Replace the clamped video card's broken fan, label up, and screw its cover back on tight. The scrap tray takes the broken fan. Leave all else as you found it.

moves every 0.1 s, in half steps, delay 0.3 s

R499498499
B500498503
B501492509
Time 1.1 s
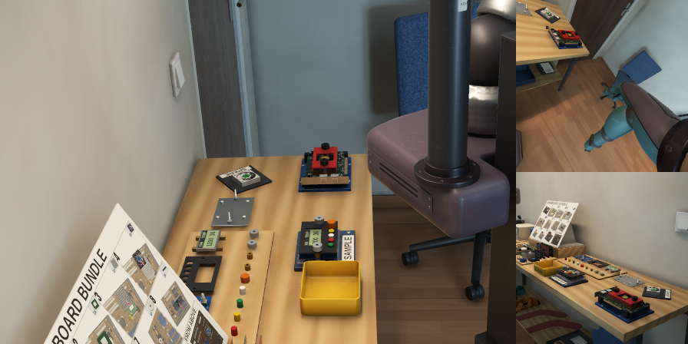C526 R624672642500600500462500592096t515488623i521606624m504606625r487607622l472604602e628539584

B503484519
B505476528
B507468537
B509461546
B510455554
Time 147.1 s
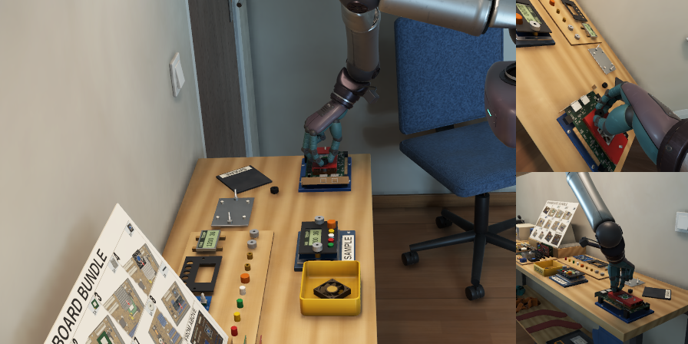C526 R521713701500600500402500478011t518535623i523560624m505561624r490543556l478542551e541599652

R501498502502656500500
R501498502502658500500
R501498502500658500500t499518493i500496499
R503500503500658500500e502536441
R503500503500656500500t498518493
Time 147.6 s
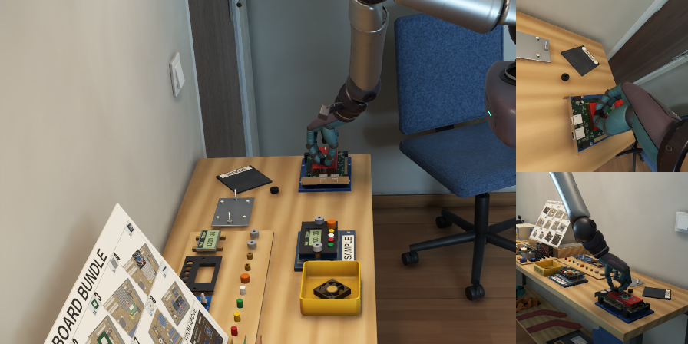C526 R520713701500600500438500578011t518535623i523560624m506561624r490543556l478542551e544590633

R503500503500656498500
R503498503500656498500
R503500503500656498500
R503500503499652498500t501517494
R505500503499646498500t501513496i499497500m500496499
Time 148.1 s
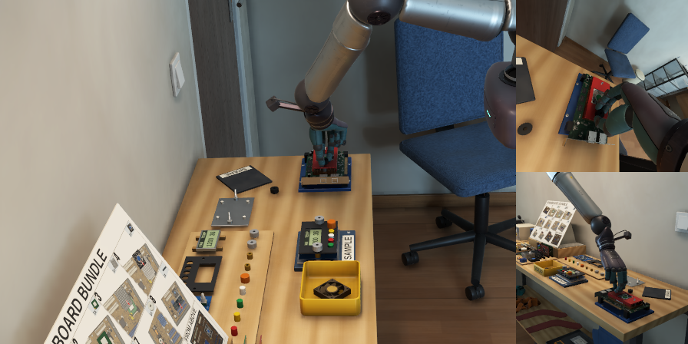C526 R520713701499600500544501590011t516535623i524560624m506562624r490543556l478542551e544596622

R505498503499624498500t500504499i500499500m500498500
R506498501499592498500t500499500i500501500m500501500
R504500501499536498500t500497500i500503500m500503500
R504498501498480500500t500496500i500505500m500505500
R502498500498424500500m500503500
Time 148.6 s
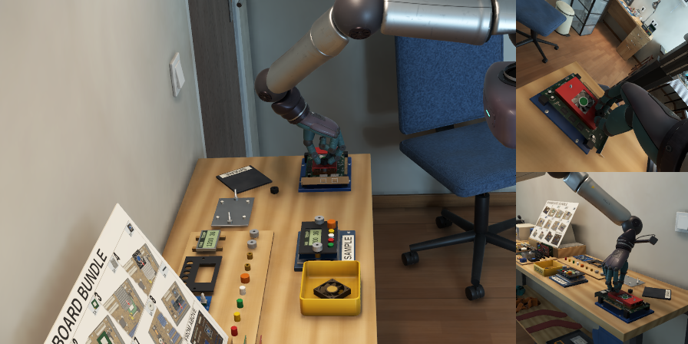C526 R520713701499600501600501509012t515534624i524560624m506563624r490543556l478542551e539608639

R502498499500386500500i500502500
R502498499500362500500t500498500
R502498500500350500500r500500501l500500501
R502496500500346500500i500501500r500499502
R502498500502344500500t500498501i500502501m500501501r500500503l501498505
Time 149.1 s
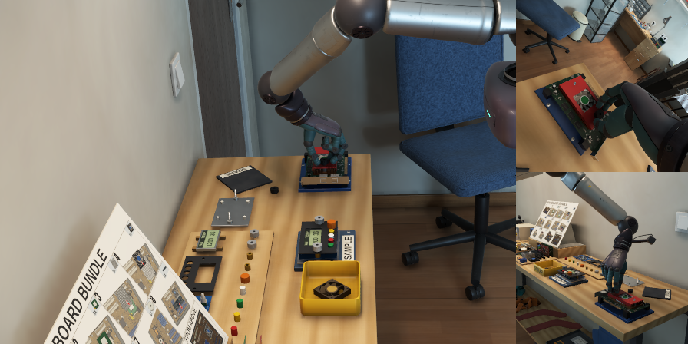C526 R520713701500600500592500540021t515529624i524565624m506567624r490543556l478542551e539606636

R502498499502342500500t500497501i500503501m500502501r500498505l501498503
R502498499502342500500r500500504l501498505
R502498499502342500500i500502500r500501503e502458550
R502498499502342500500r500500502l501499503e492476576
R503498497500342502500r500500502l500500502e485494595
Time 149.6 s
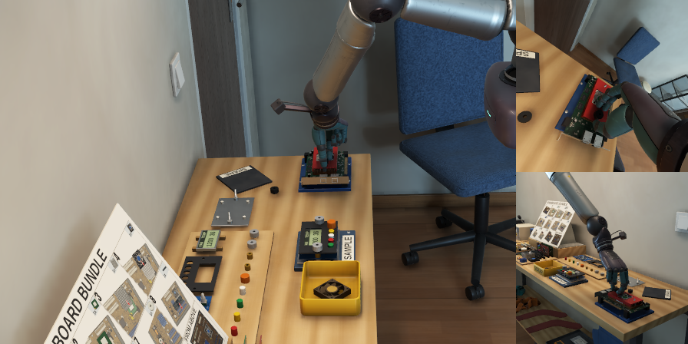C526 R521713701500600499506501600026t514526624i524567625m506568625r490541561l478540555e545595621

R503498497498342501500
R505500497498344501500r500499501l500500501e482526615
R504500499496344501500r500499501e483540611
R506500501496344501500
R508498502496342499500r500499501
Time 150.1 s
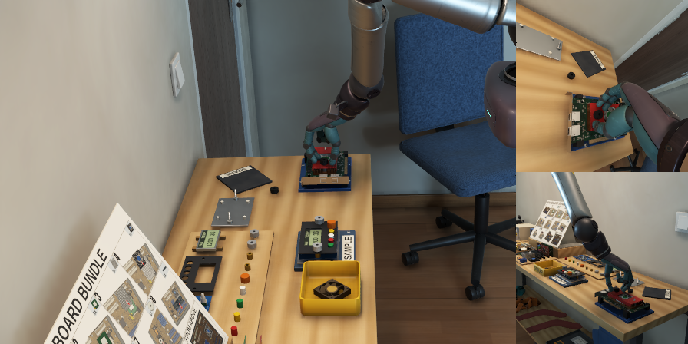C526 R520713701501600501412500548028t514525625i524569625m506568625r490542564l478539559e544590636

R507498504498342500500e489564571
R507498504498344500500e489570553
R505500503498344500500e489576536
R505500503498344500500
R505500503498344500500
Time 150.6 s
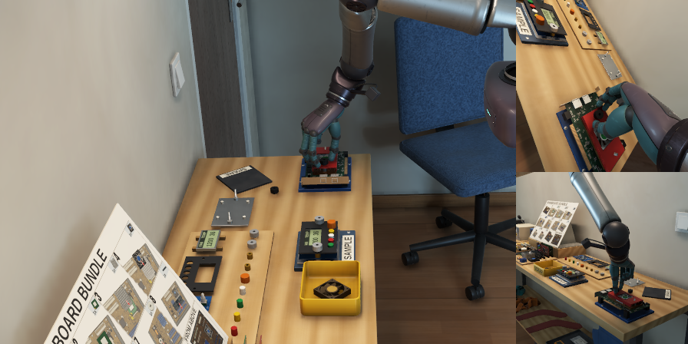C526 R520713701500600501419500442028t514525625i524569625m506568625r490540566l478539559e541599655

R503498503499344498500
R501498502500346498500
R500498500500346498500
R500498500500346500500
R499498498500346500500
